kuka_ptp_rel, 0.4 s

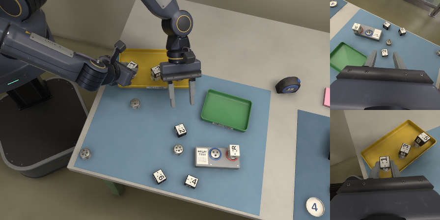R joints -61 85 -15 54 -121 -52 82, 299 423 70, -35 61 -71, 87 49 0, 29. L joints 45 29 -2 91 50 37 74, 513 501 131, 68 -21 -71, -29 -96 0, 48. Torso joints 513. Camera 808 243 865, -36 24 -90, 46 89 6

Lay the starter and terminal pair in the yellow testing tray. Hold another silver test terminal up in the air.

R: PTP_REL {A1 0.34, A2 1.83, A3 0.18, A4 -0.81, A5 0.56, A6 0.63, A7 -0.70}
R: GRIP(43.5)
L: PTP_REL {A1 -0.16, A2 -0.02, A3 -0.04, A4 -0.06, A5 -0.08, A6 -0.02, A7 0.20}
